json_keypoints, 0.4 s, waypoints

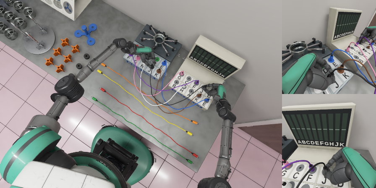R 682 -222 894, 10 62 -78, 99 -15 0, 1, tips 17 36 124, 16 57 126, 7 45 63, -10 43 56, -22 42 51. L 633 104 894, -27 -62 -74, -93 38 3, 1, tips 17 -35 125, 20 -58 126, 6 -45 63, -10 -43 56, -22 -41 51. Base. Camera 274 -58 1877, 18 12 -98, 54 -84 0
{"right": {"points": [671.0, -296.8, 987.2, 672.3, -220.5, 894.0, 692.7, -223.6, 894.1], "thumb": [16.8, 35.7, 124.2], "index": [16.2, 57.4, 126.3], "middle": [6.6, 45.4, 62.6], "ring": [-10.1, 43.2, 55.9], "little": [-21.7, 41.6, 50.6]}, "left": {"points": [665.8, 178.0, 982.7, 623.7, 108.1, 894.0, 643.2, 100.2, 893.5], "thumb": [16.7, -35.3, 124.7], "index": [19.7, -58.1, 126.1], "middle": [6.4, -44.6, 62.9], "ring": [-10.3, -42.8, 56.0], "little": [-22.1, -41.5, 51.0]}, "base": [0.0, 0.0, 0.000]}

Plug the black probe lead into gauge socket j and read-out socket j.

{"right": {"points": [669.6, -296.0, 988.9, 670.7, -219.6, 895.8, 691.6, -222.7, 895.9], "thumb": [17.4, 34.5, 123.8], "index": [17.1, 58.3, 125.7], "middle": [6.6, 44.8, 62.8], "ring": [-10.4, 42.7, 55.6], "little": [-21.1, 40.6, 51.2]}, "left": {"points": [665.2, 179.0, 984.5, 623.6, 108.5, 896.2, 642.2, 101.0, 895.7], "thumb": [15.0, -34.2, 124.0], "index": [15.5, -59.2, 124.6], "middle": [6.4, -43.5, 69.5], "ring": [-10.2, -40.7, 61.6], "little": [-21.1, -39.5, 55.5]}, "base": [-0.2, 0.2, 0.000]}
